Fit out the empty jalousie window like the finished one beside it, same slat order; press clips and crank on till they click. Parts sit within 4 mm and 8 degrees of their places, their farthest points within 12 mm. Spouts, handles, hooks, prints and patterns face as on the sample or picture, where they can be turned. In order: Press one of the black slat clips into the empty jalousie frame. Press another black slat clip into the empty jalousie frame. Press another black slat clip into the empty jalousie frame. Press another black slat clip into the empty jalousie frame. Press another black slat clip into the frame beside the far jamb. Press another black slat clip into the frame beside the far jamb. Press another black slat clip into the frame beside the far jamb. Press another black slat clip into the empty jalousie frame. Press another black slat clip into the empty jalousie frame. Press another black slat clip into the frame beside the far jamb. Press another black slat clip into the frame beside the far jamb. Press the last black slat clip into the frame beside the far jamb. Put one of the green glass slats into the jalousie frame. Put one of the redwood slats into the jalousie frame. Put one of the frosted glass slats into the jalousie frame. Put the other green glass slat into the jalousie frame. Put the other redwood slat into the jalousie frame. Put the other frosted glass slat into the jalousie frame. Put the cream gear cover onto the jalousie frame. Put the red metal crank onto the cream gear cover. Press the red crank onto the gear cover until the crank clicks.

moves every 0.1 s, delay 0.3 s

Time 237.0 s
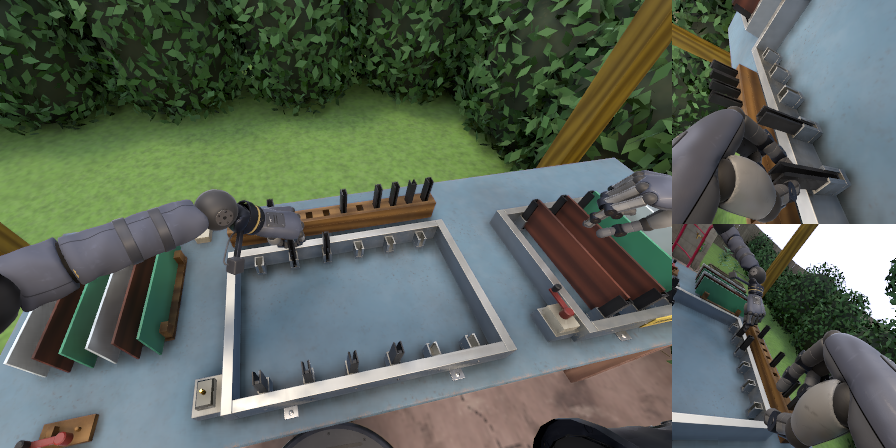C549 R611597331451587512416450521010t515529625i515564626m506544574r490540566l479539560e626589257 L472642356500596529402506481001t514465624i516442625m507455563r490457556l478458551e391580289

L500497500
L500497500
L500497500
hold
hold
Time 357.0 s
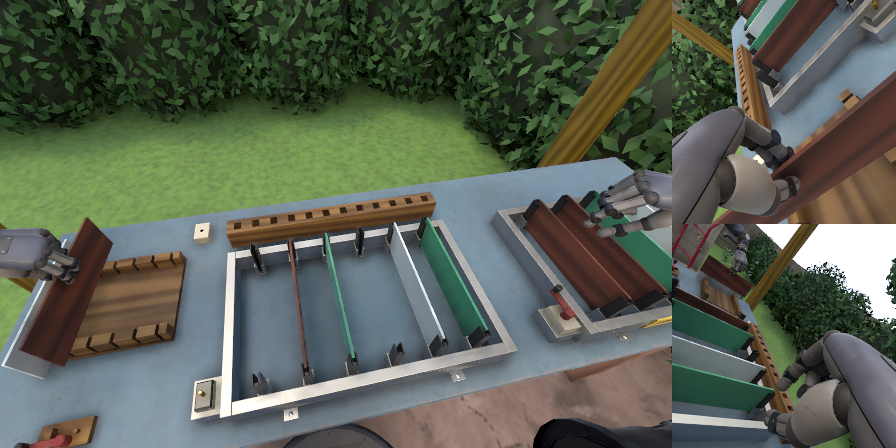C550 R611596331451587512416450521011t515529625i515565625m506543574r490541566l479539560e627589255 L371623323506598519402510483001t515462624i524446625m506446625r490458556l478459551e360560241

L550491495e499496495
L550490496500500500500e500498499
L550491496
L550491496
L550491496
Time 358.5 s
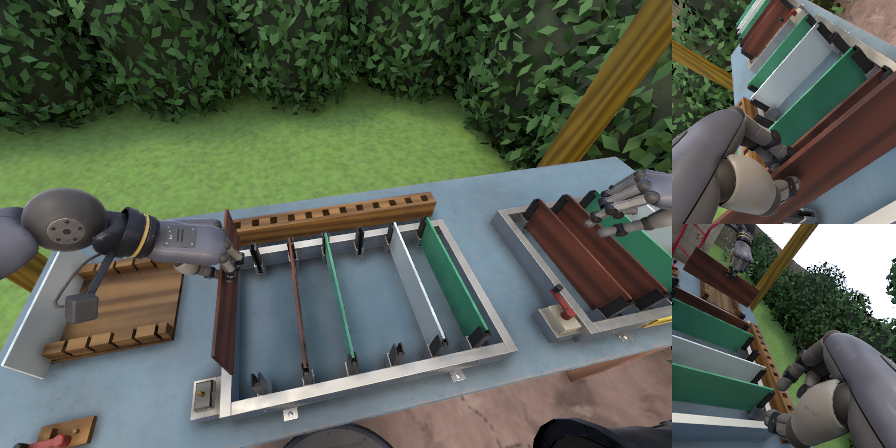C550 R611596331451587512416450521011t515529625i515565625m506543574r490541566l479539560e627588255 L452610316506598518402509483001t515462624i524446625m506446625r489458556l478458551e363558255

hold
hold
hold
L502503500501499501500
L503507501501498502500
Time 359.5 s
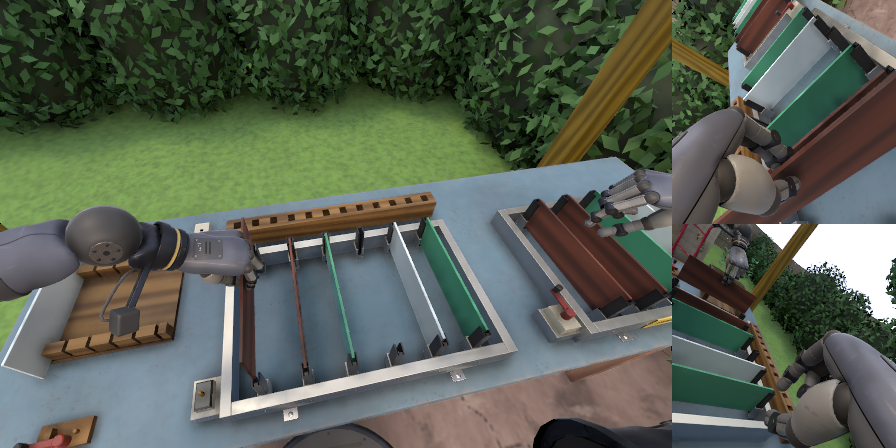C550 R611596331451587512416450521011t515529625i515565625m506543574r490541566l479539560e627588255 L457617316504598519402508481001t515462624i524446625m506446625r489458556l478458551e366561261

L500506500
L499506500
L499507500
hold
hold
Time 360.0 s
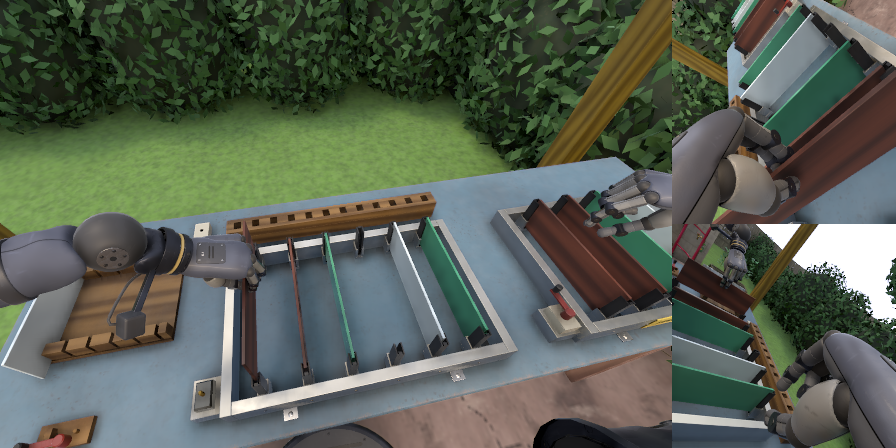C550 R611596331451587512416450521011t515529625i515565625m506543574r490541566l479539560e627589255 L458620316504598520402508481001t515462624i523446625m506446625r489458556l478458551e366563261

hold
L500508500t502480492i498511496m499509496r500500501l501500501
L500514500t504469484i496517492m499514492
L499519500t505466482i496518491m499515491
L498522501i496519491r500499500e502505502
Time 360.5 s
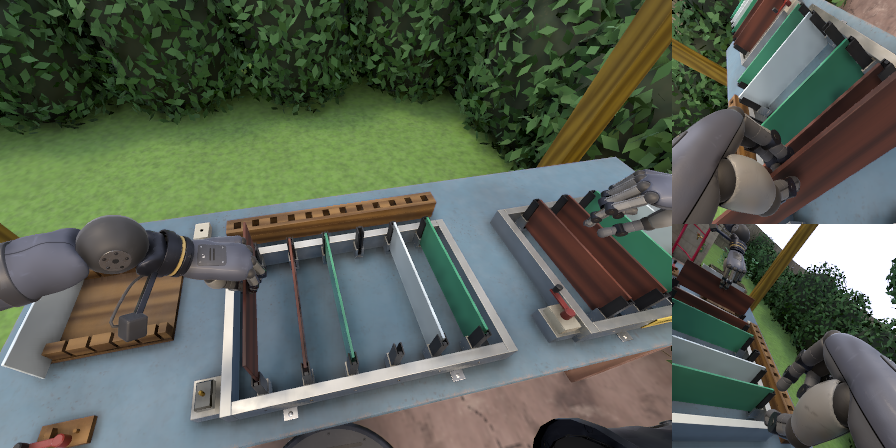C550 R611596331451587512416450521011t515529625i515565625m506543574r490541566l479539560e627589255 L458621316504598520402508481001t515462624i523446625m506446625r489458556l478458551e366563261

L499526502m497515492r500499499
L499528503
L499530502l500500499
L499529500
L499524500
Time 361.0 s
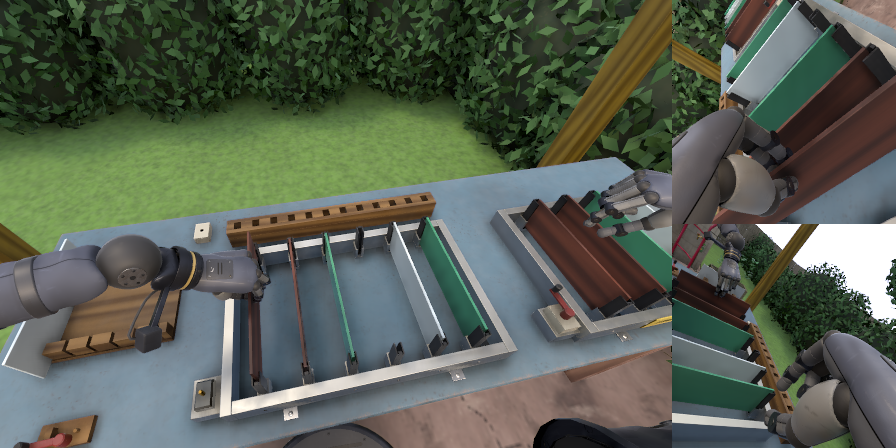C550 R611596331451587512416450521011t515529625i515565625m506543574r490541566l479539560e627589255 L458631316504598520402508481000t514460624i522447625m504446625r490457556l478458551e367566262

L500519500
L499513499
hold
hold
hold
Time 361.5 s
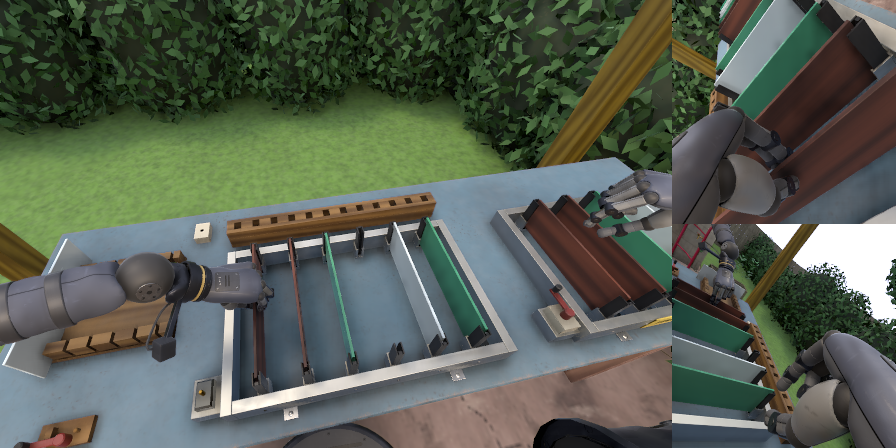C550 R611596331451587512416450521011t515529625i515565625m506543574r490541566l479539560e627589256 L458641317505598520402509481000t515461624i523447625m507447625r490457556l478458551e369571263

L499506500t504474488i498513494m498512494
L499501500t501491497i499505498m499504498
L500501500t500501500i499500500m501500500
L500499499t500502500i499498500m501498500
L499491499t500503500i500497500m501497500
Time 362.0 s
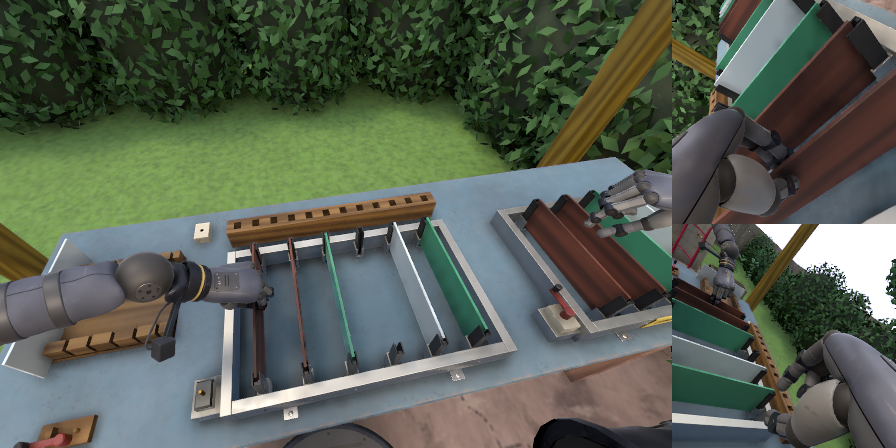C550 R611596331451587512416450521011t515529625i515565625m506543574r490541566l479539560e627589255 L457640317504598520402508481000t515461624i524447625m505446625r490457556l478458551e369571263

L499481500t500503500i500496500m500496500
L496472501t500506500i500492500m500493500r500502504l500502504
L489470500r500501503l500501503
L472478501501500500500r500502507l501502506
L456489502i501499500r500500504l501501503
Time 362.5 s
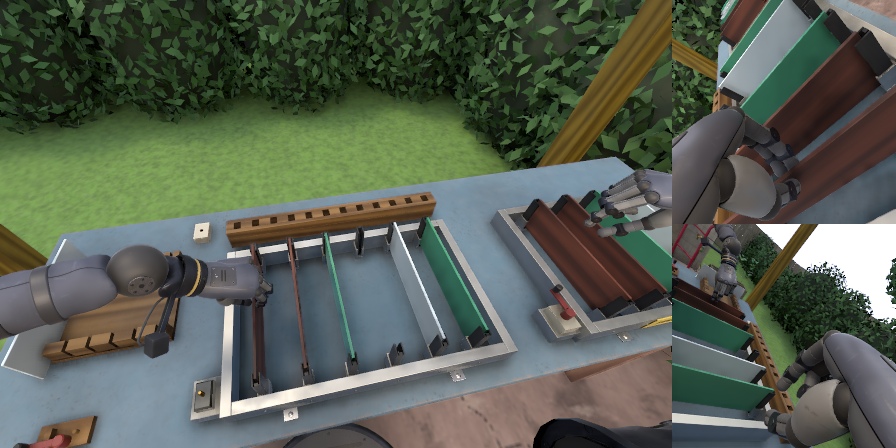C550 R611596331451587512416450521011t515529625i515565625m506543574r490541566l479539560e627588255 L457634316504598519402508481008t514465624i523442626m507442625r490457556l478458551e368569262

L448496502r500500504l500500502
L446500502501500500500r500500502l500500502e491488468
L447502503501501500500r500500502
L448502503501501500500r500500502
L448502503l501500502
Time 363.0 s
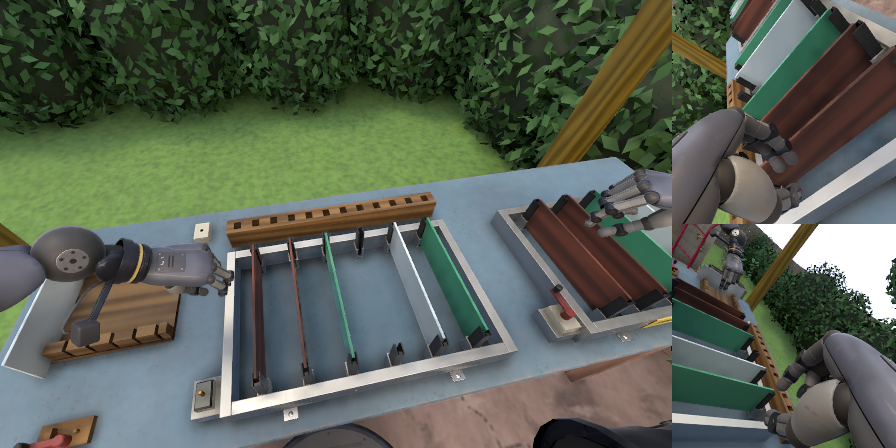C550 R611596331451587512416450521011t515529625i515565625m506543574r490541566l479539560e627589255 L437626317504598521402508481017t515469624i524437626m507437625r490459563l478460556e362562248

L447501503501500500500r500501501
L447501502r500501501
L447502502501500501500
L448502503501501501500
L448502503501501500500
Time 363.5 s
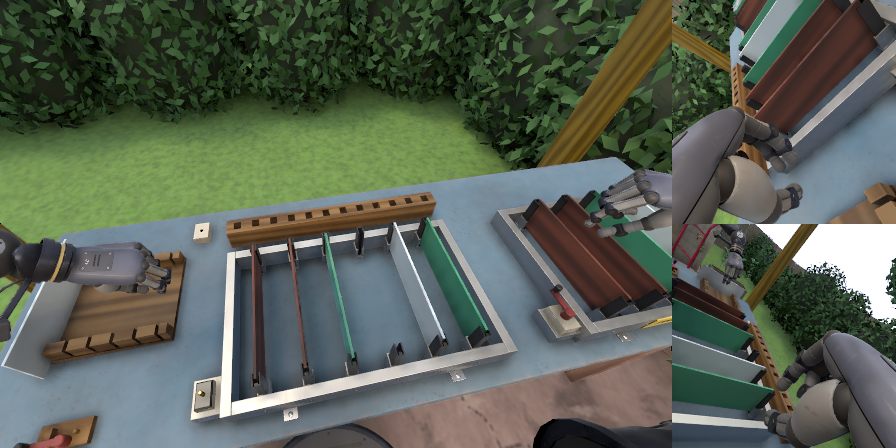C550 R611596331451587512416450521011t515529625i515565625m506543574r490541566l479539560e627589255 L407627319505597523402509482017t515469624i524437626m507437625r490459566l479461559e360559235

L447501503501500500500
L447502502501500501500
L448502502
L448502503501500500500e502503516
L448503503501500500500e503504522
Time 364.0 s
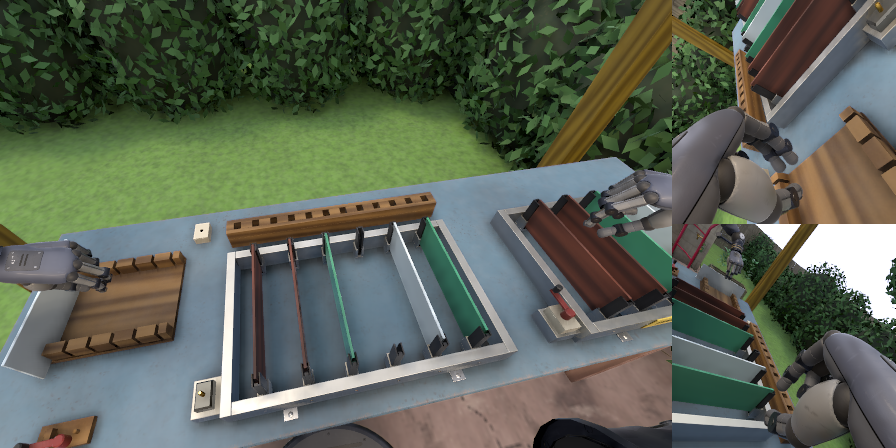C550 R611596331451587512416450521011t515529625i515565625m506543574r490541566l479539560e627589255 L378628320505597525402510483017t515469624i524437626m507437625r490460566l479461560e360559233

L449505503
L460514502500500501500
L473521502501500501500
L486523501
L495520500
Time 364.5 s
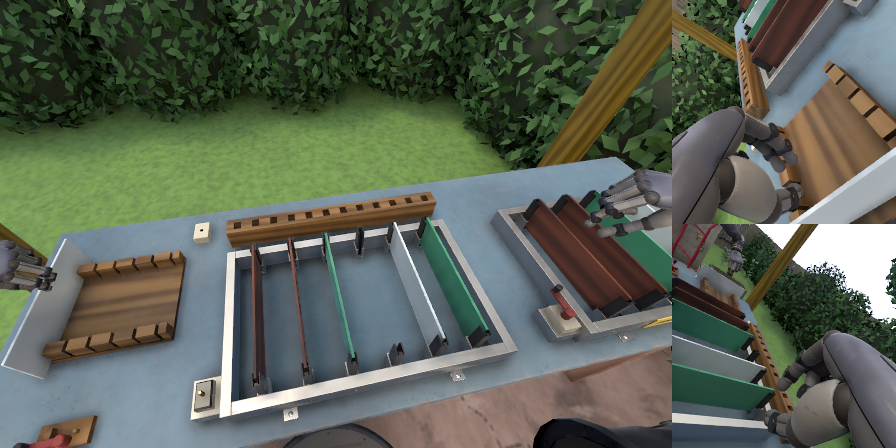C550 R611596331451587512416450521011t515529625i515565625m506543574r490541566l479539560e627589255 L350629321506596527402511483017t515469624i524437626m507437625r490460566l479461560e361562244

L499517499
L500515500
L500509500
hold
hold
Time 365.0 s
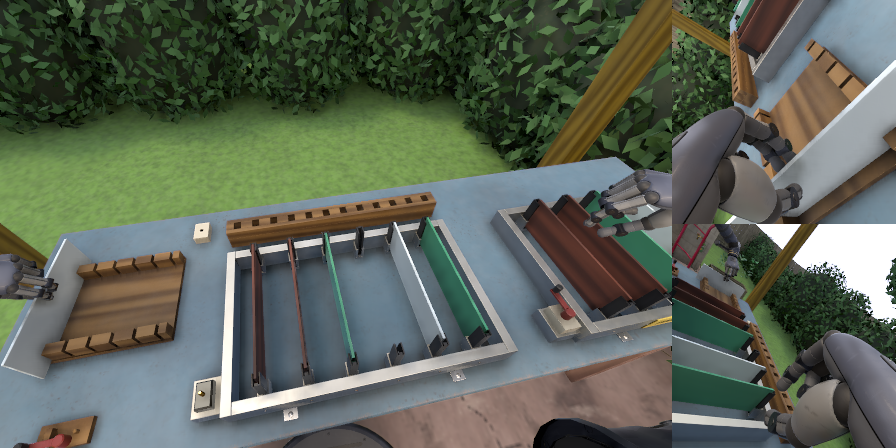C550 R611596331451587512416450521011t515529625i515565625m506543574r490541566l479539560e627588255 L344641322505596527402510484017t515469624i524437626m507437625r490460566l479461560e365569253

hold
Lt500496501i500506500m500505500
hold
Li500506500m500505500
Lt500494500i500506500m500505500
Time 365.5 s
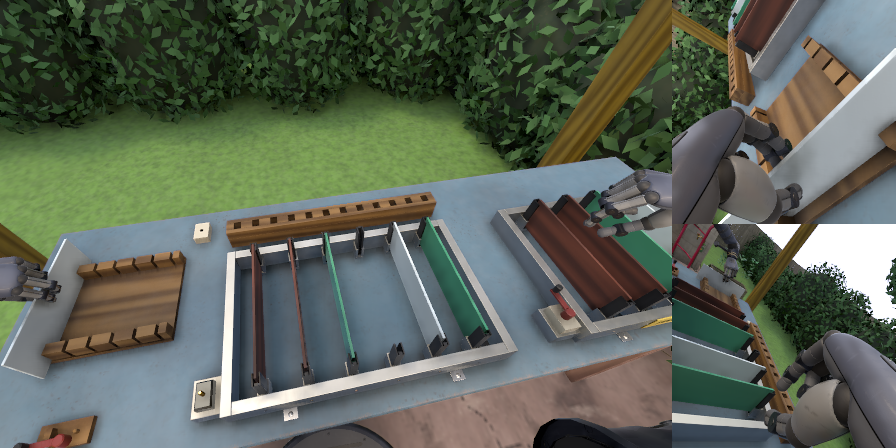C550 R611596331451587512416450521011t515529625i515565625m506543574r490541566l479539560e627588255 L345642322505596527402510484017t515469624i524437626m507437625r490460566l479461560e365570254

Lt500494500i500506500m500505500
Lt500494500i500506500m500505500
Lt500498499i499503499
Lt501491497i498506498m499503498r500500499l500500499
Lt502484494i497508496m499505496r500500497l500500497
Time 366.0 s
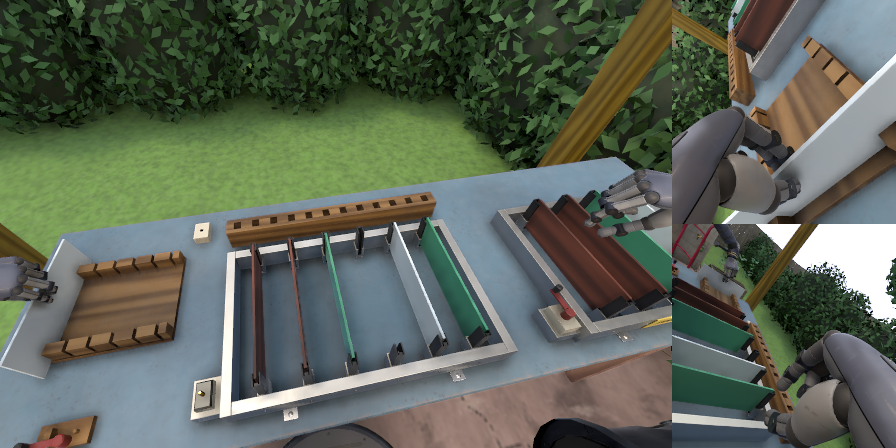C550 R611596331451587512416450521011t515529625i515565625m506543574r490541566l479539560e627588255 L345642322505596527402510484003t515463625i525445626m507445626r490460566l479461560e365570254

Lt503479492i498509496m499507496
Li498508496r500500497
Li498509496r500500497l501499498
Lt502481493i498509496l501499498
Li498509496r500500497l501499498
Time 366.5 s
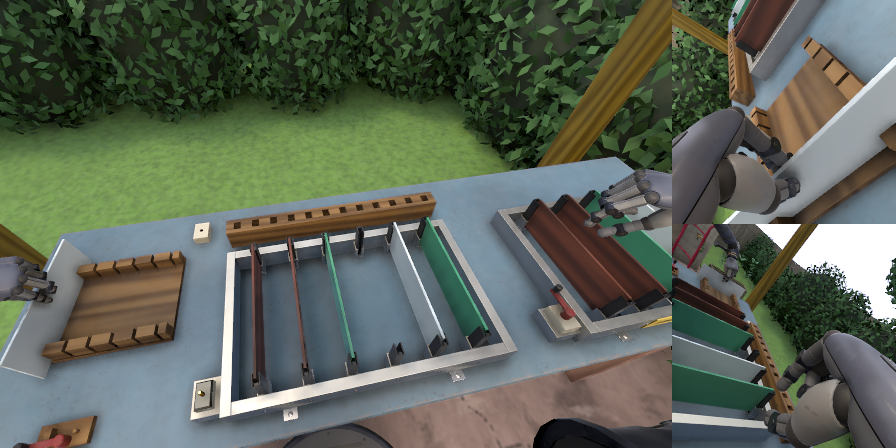C550 R611596331451587512416450521011t515529625i515565625m506543574r490541566l479539560e627588255 L345642322505596527402510483000t515462625i524447626m506447625r490460563l479461557e365570254

L499499500i498509496m500505497r500500497l500500498
L499497500
L499494499t502480492i498508496r500499497l500500498
L499491499
L499491499
Lt502481493i497509496r500499499l500499499
hold
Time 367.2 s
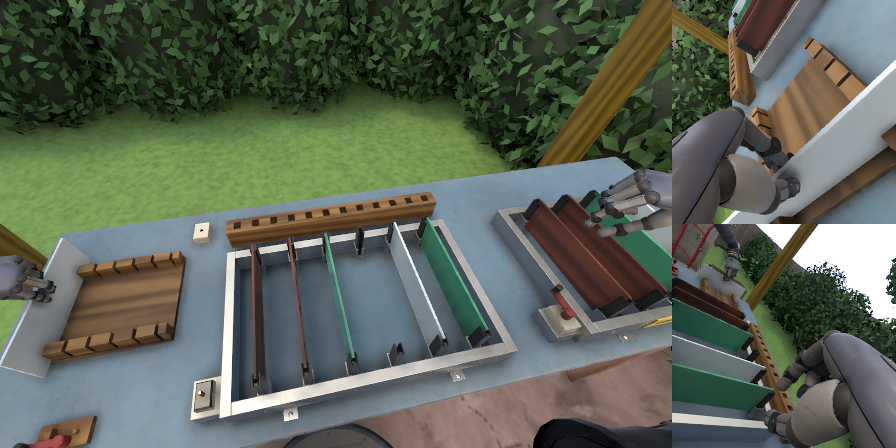C550 R611596330451587512416450521011t515529625i515565625m506543574r490541566l479539560e627588255 L345641322505596527402510483000t515463625i524448626m507447625r490460559l479460553e365569253

hold
Li498509496m499505498r499499499l500499499
L500495500t503477491i498510495m499506497
L500488500t503476490i498511495m499507497r500499499
L501479500i498511495r500499500
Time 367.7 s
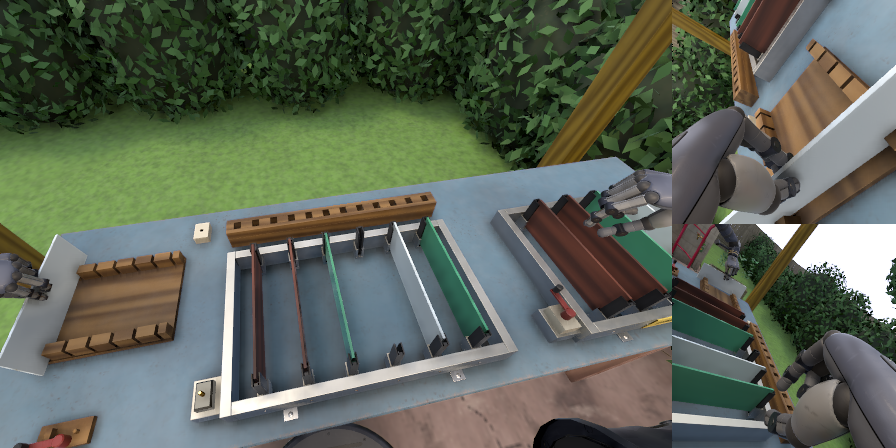C550 R611596331451587512416450521011t515529625i515565625m506543574r490541566l479539560e627588255 L344639322505596527402510483000t514462625i523448626m507447624r490458557l478459552e364568252

L503471500i497510495
L512468500i497510495
L527470500i497508496
L539476501499500500500i499506496m499510495
L547484501
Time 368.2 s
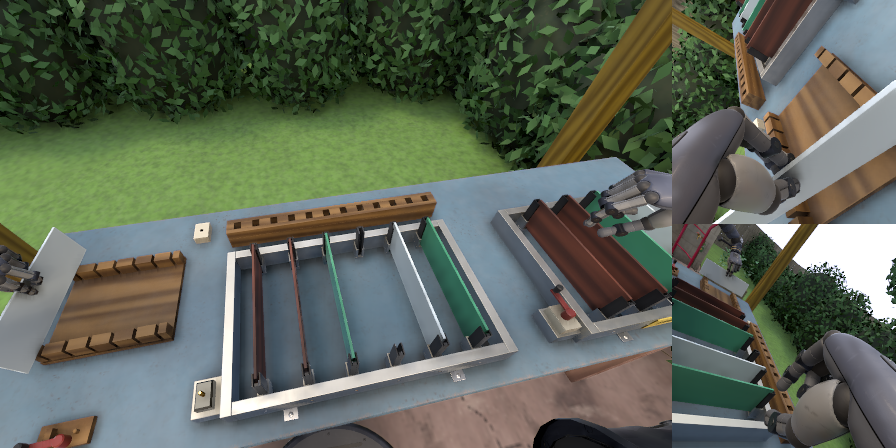C550 R611596331452587512416450521011t515529625i515565625m506543574r490541566l479539560e627588255 L345631322505596527402510483000t514463625i524449626m506446625r490457556l478458551e363565249

L551490502
L552494502i497510495
L553494502
L552494502499500499500e499495496
L552494502e500496501
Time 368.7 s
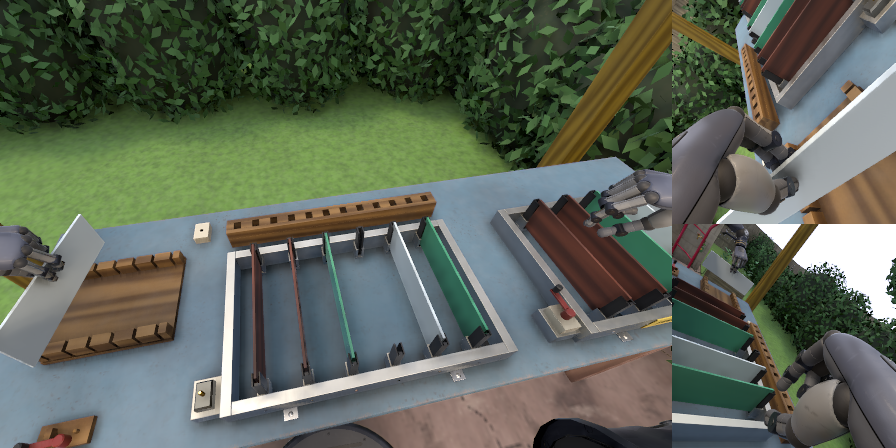C550 R611596331451587512416450521011t515529625i515565625m506543574r490541566l479539560e627588255 L366620323504596526402509483000t514461624i525447625m506445625r490457556l478458551e360558236

L552494502e500499503
L552495501e501502507
L552494501e501501511
L552494502499500500500
L552494502
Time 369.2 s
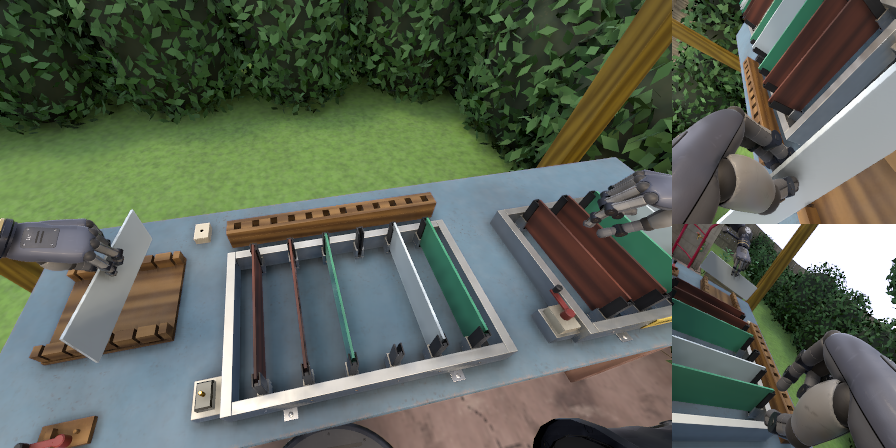C550 R611596331452587512416450521011t515529625i515565625m506543574r490541566l479539560e627589255 L392617324505597525402509483000t514461624i524447625m506445625r490457556l478458551e360557234

L552494502
L551494502t504478491i497512495
L551494502
L552494501499500500500e508500532
L552494501e512498537
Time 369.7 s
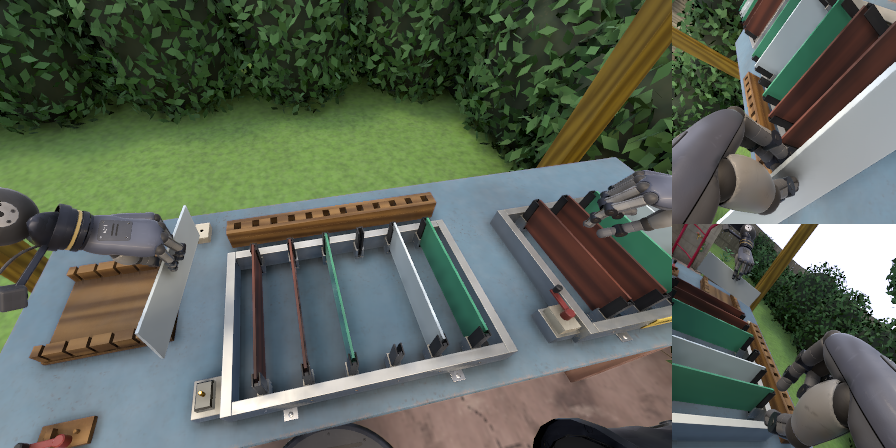C550 R611597331452587512416450521011t515529625i515565625m506543574r490541566l479539560e627589255 L424614325504597524402509483000t514461624i524447625m506445625r490457556l478458551e361559243

L552494502
L552495502499500499500
L551494501
L551494501
L552494502500500500500e530497542
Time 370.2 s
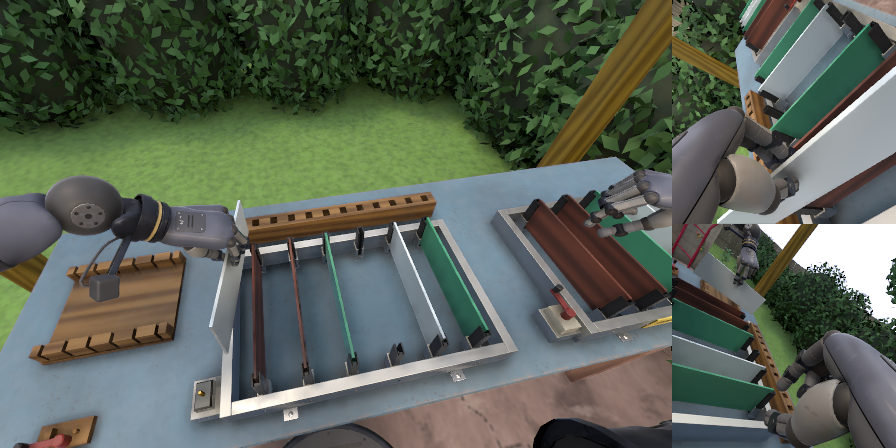C550 R611596331452587512416450521011t515529625i515565625m506543574r490541566l479539560e627589255 L453611326504597524402508483000t514461624i525448625m506445625r490457556l478458551e367559262

L552494502
L551494502
L551494502
L551494502499500500500
L551496501
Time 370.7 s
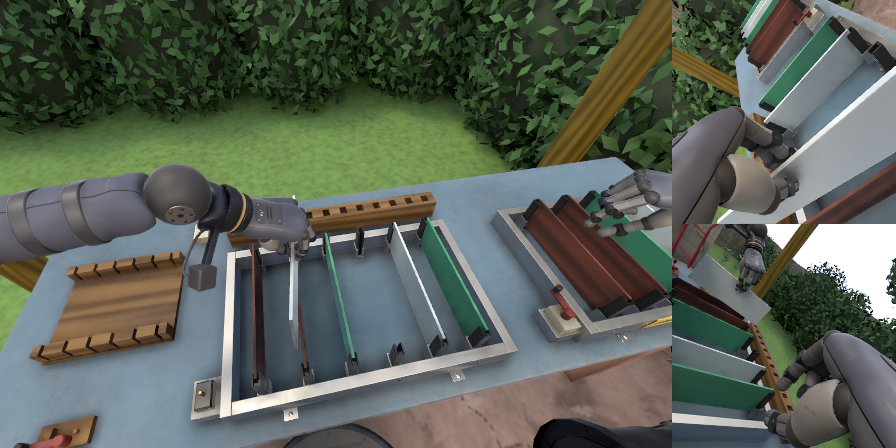C550 R611596331452587512416450521011t515529625i515565625m506543574r490541566l479539560e627589255 L482608327504597522402508483000t514461624i525448625m506445625r490457556l478458551e382559285

L549499501t505478491m500511494e544499525
L541506501
L530513501
L518516500
L508513499
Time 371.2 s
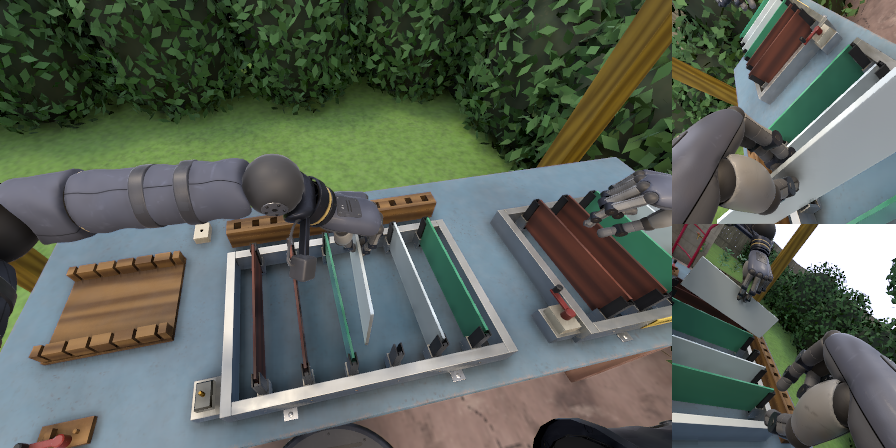C550 R611596331452587512416450521011t515529625i515565625m506543574r490541566l479539560e627589255 L511606328504598521402507483000t514461624i525448625m506445625r490457556l478458551e406560303

L502509499
hold
hold
hold
L500500500501498500500
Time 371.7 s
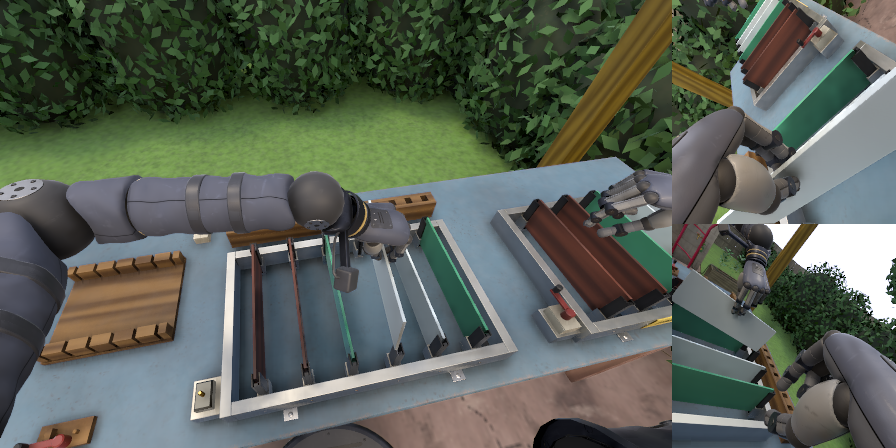C550 R611596331452587512416450521011t515529625i515565625m506543574r490541566l479539560e627589255 L520613328504598521402508483000t515461624i525447625m507446625r490457556l478458551e415564306

L500501500502497500500
L500502499503497500500
L499502499504497500500
L499501500504497500500
L500501500503497500500
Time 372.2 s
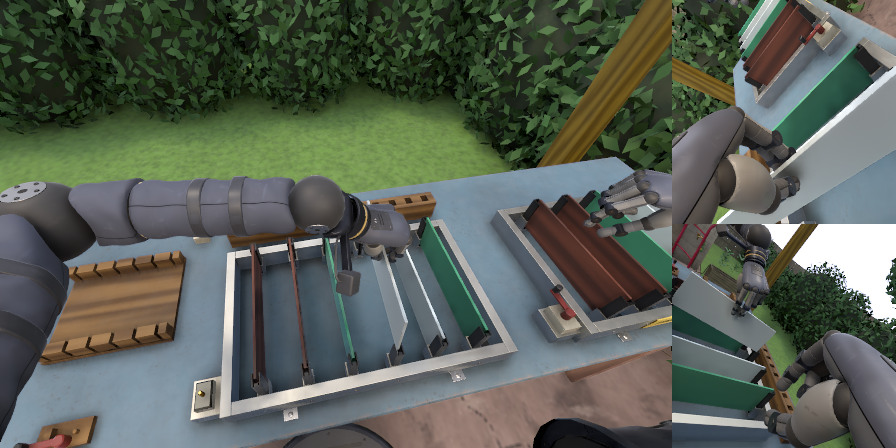C550 R611596331451587512416450521011t515529625i515565625m506543574r490541566l479539560e627589255 L520614328504597523402508481000t515461624i525447625m507446625r490457556l478458551e415565306

L500501500503497500500
L500501500503497501500
hold
hold
hold
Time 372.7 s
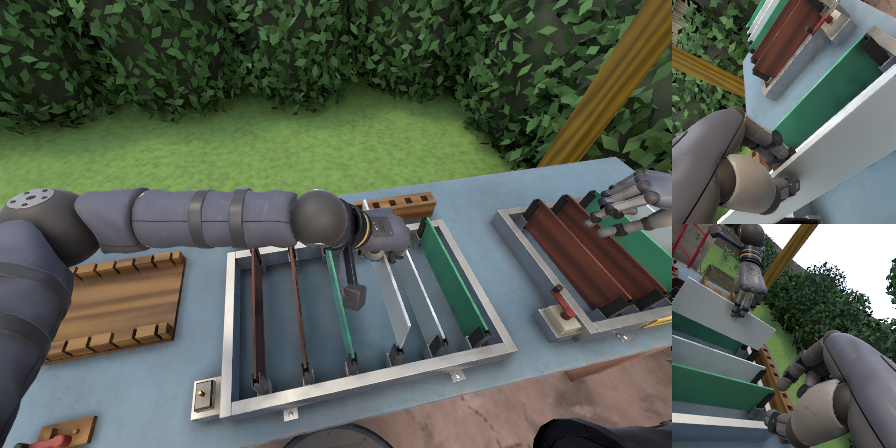C550 R611596331451587512416450521011t515529625i515565625m506543574r490541566l479539560e627589255 L520615328502596530403510476000t515461624i525447625m507446625r490457556l478458551e415568305

L500501500501500500500
L500504500
L500505499
L500504499
L499504500
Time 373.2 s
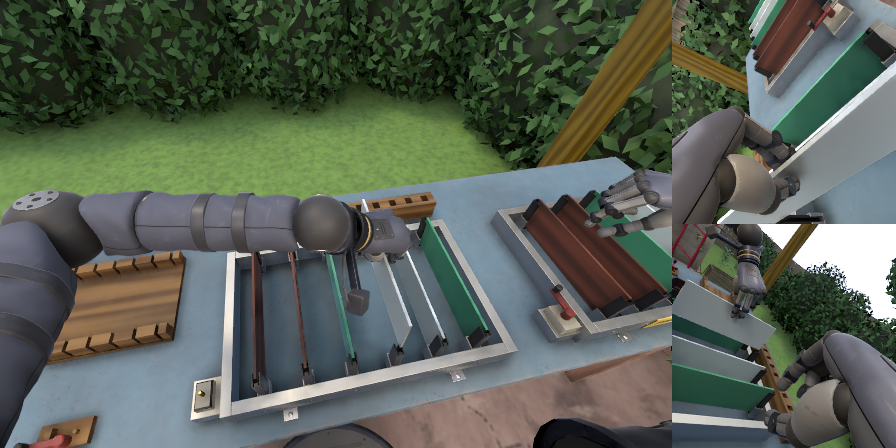C550 R611596331451587512416450521011t515529625i515565625m506543574r490541566l479539560e627589255 L520615328501595531404509474000t515461624i525447625m507446625r490457556l478458551e416568306

L499505500
L499506500
L500506500
L500507500
L500507500t505478491i495512495
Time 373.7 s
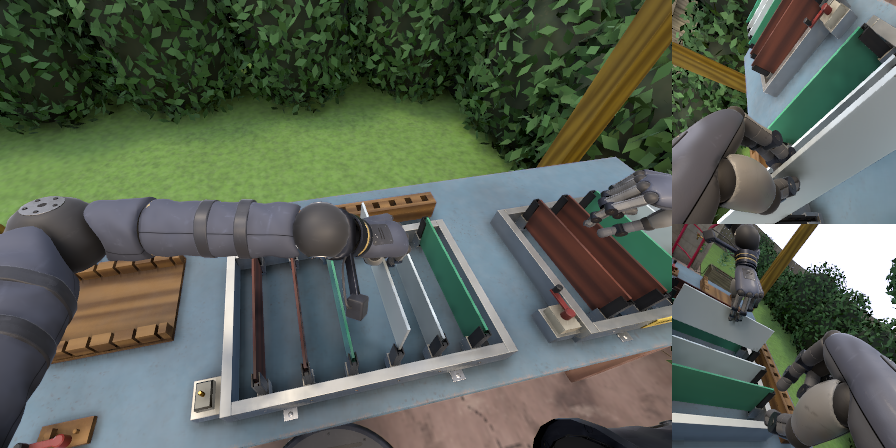C550 R611596331451587512416450521011t515529625i515565625m506543574r490541566l479539560e627589255 L520618328501595532404509474000t515461624i525447625m507446625r490457556l478458551e416570305

hold
hold
hold
L499509500t507469484i497516492m498515491
L499515500t508466482i496518491m497517490
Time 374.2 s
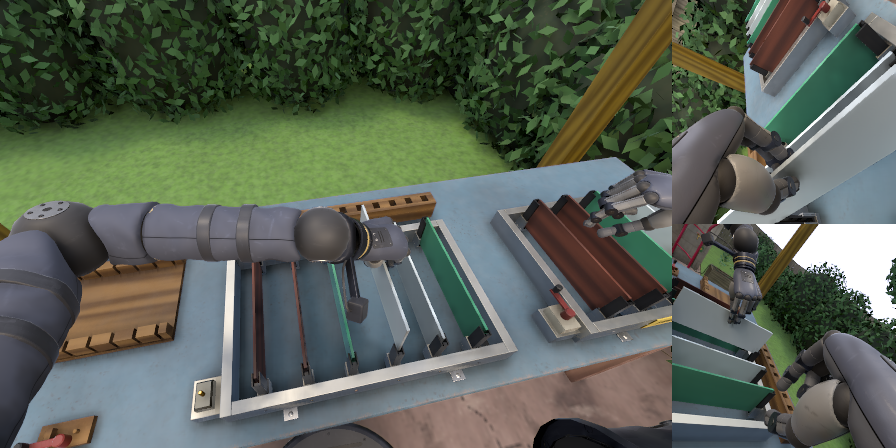C550 R611596331451587512416450521011t515529625i515565625m506543574r490541566l479539560e627589255 L520620329501595532404510474000t514461624i523447625m507446625r490457556l478458551e416572305

L499520499t508465481i495518491e501508498
L500524499
L500527498
L500529498
L499530499
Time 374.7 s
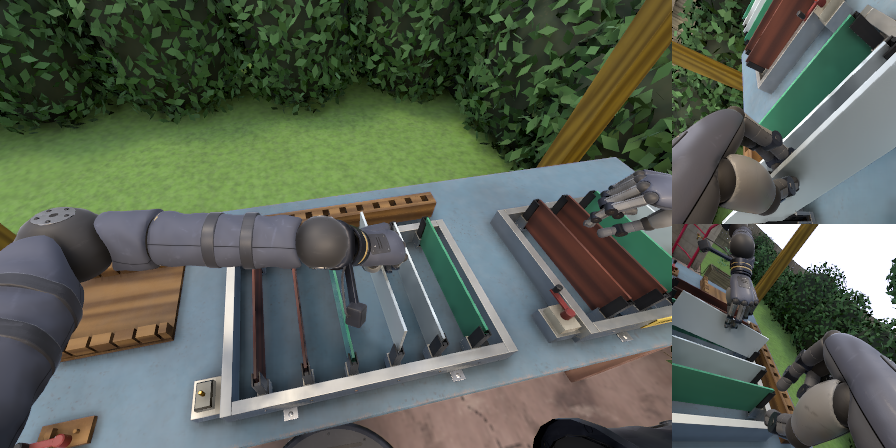C550 R611596331452587512416450521011t515529625i515565625m506543574r490541566l479539560e627589255 L520626329501595532404510474000t514461624i524448625m508446625r490457556l478458551e416574304

L499530500
L499526500
L500520500
L499513500t506465482m497515492
hold
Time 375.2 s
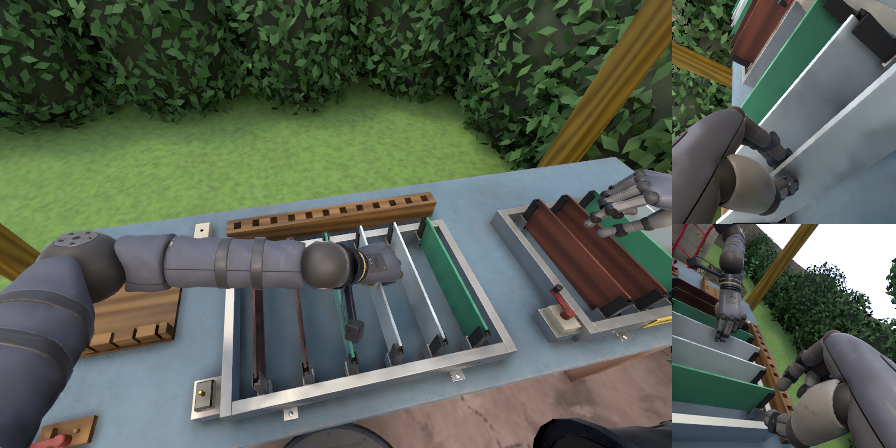C550 R611596331452587512416450521011t515529625i515565625m506543574r490541566l479539560e627589255 L520639328501595532404510475000t514461624i522448625m508446625r490457556l478458551e417582302

hold
hold
L499506502t506473488i498514494m501513493
L499501502t502490497i500505498m501504498
L499500502t500501500i500499500m501500500
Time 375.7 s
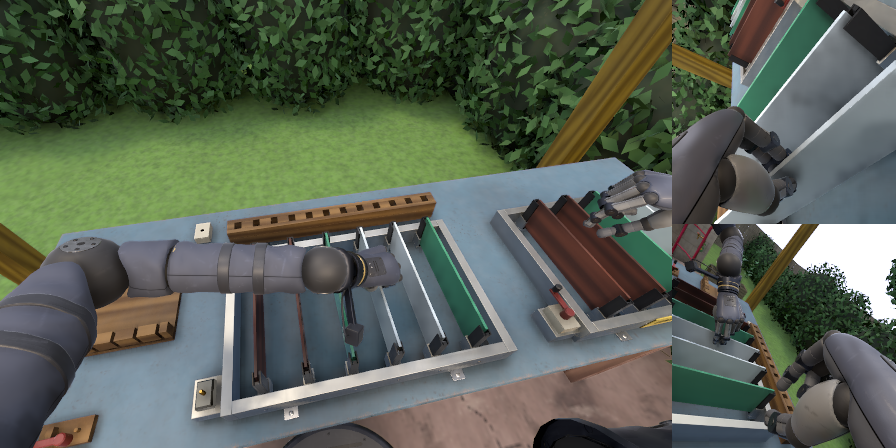C550 R611596331452587512416450521011t515529625i515565625m506543574r490541566l479539560e627589256 L521641329502595533404510475000t511461624i522448625m503446624r490457556l478458551e418584302

L498499503t501502500i501498500m501498500
L499492502t500503500i500497500m500497500
L499482502t500503500i500496500m500496500
L498473501500498500500t501511500i500487500m501487500r500502503l501502503e497482506
L494470502500496500500t502518500i501481500m502480500r500502506l501503504
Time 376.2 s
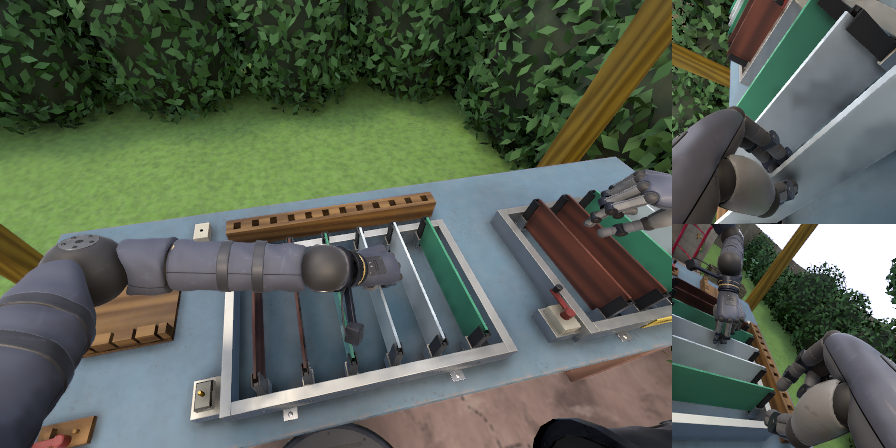C550 R611596331451587512416450521011t515529625i515565625m506543574r490541566l479539560e627589255 L520640328501595531404509475004t512464624i522445625m503444625r490457556l478458551e417584301

L480473509499492500500t503524500i501475500m502475500r500501504l500501504
L466480515498489501500t502524500i501475500m502476500r500500503l501502503
L457490519499487501500t501517500i501483500m501485500r500500502l501502503
L454498521499486500500l501501503
L454503521498485500500r500500502e472495486
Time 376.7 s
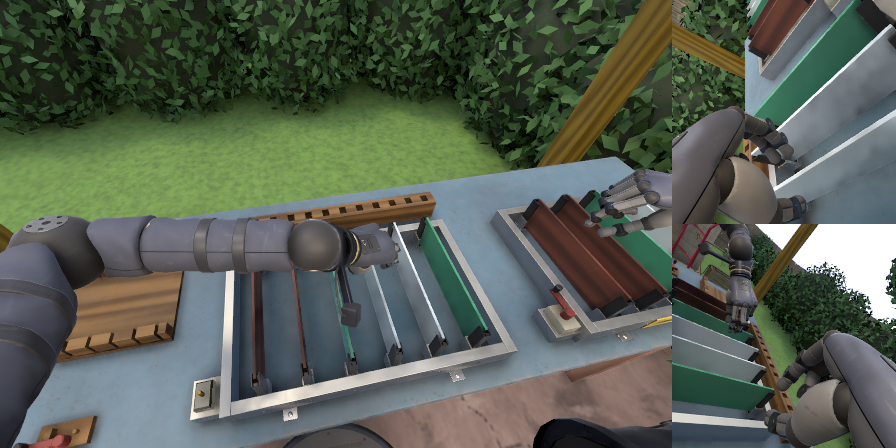C550 R611596331451587512416450521011t515529625i515565625m506543574r490541566l479539560e626588255 L514626331498595531407509466049t514485624i523422626m505420625r490459561l478460555e413576303

L454504521498484500500r500500502
L454504522498484501500r500500502l500500501
L454505521498484501500r500500502l500500501
L454504521498483500500l500500501
L453504522498483500500r500501501
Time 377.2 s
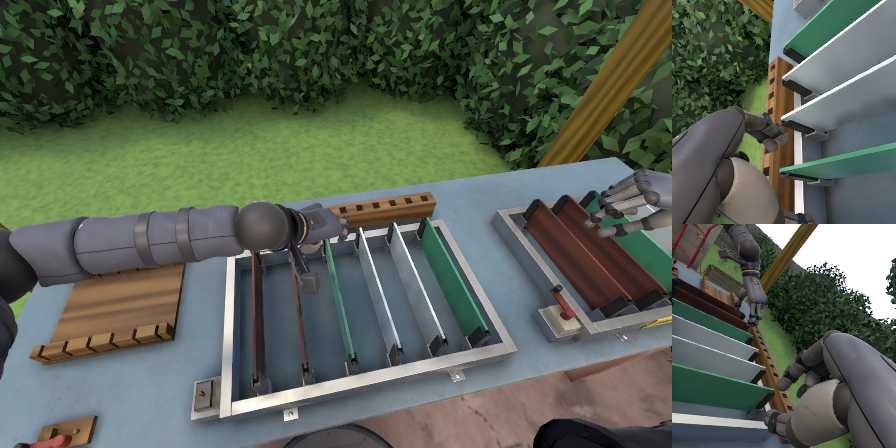C550 R611596331451587512416450521011t515529625i515565625m506543574r490541566l479539560e627589255 L488626343489596526420507441073t515498624i523409626m506409625r490459564l479461558e398573296

L453504522498483500500e485496488
L454504521499483499500e487496489
L454503521499482499500
L453504522498482500500
L454504522498483500500
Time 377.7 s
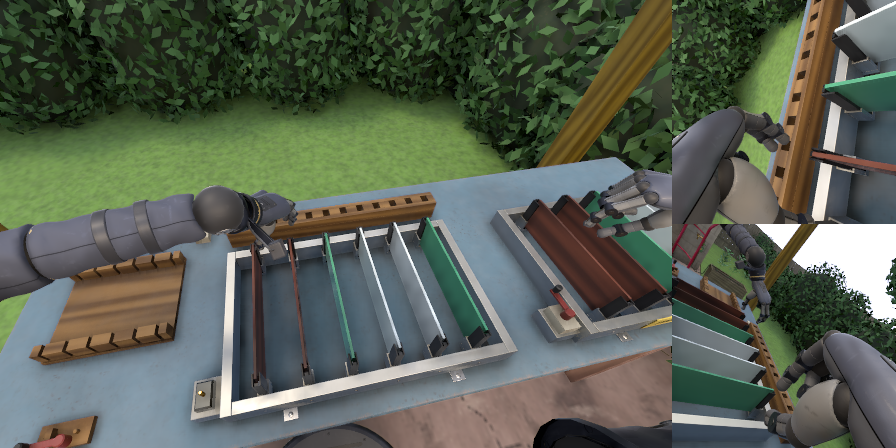C550 R611596331451587512416450521011t515529625i515565625m506543574r490541566l479539560e627589255 L462628354483597517443504418073t515498624i523409626m506409625r490460566l479461559e387572288

L454505521499483499500
L454507521499483499500
L454508521499484499500e498497499
L454511521499484499500
L455515521499484499500
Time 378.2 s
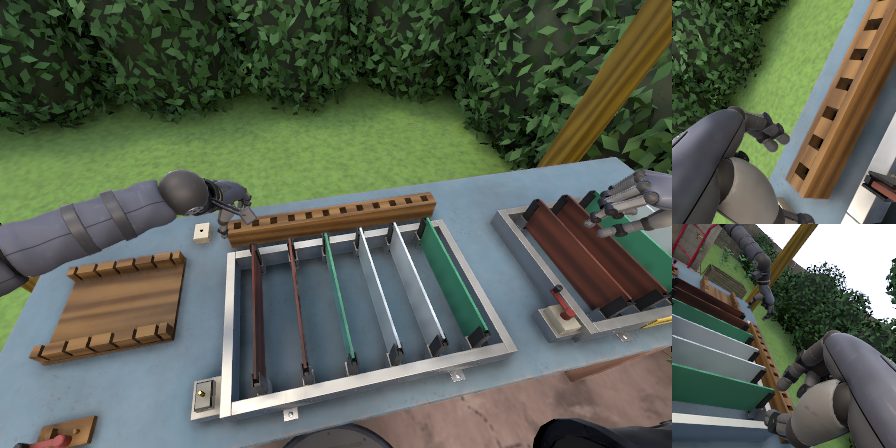C550 R611596331451587512416450521011t515529625i515565625m506543574r490541566l479539560e627589255 L436631366480598508474502403073t515498624i523409626m506409625r490460566l479461559e382572283

L459523519499485499500
L463528517500486499500
L472532513500488499500
L481533508500490500500
L491527504500493500500
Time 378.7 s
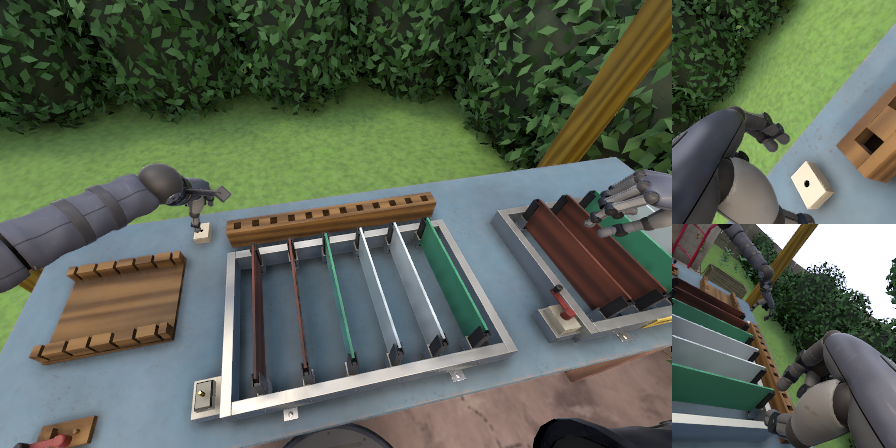C550 R611596331452587512416450521011t515529625i515565625m506543574r490541566l479539560e627589255 L412640377482598499504500400073t515498624i523409626m506409625r490460566l479461559e383573283

L498518502501496500500
L500509500501498500500
hold
L500500500
hold
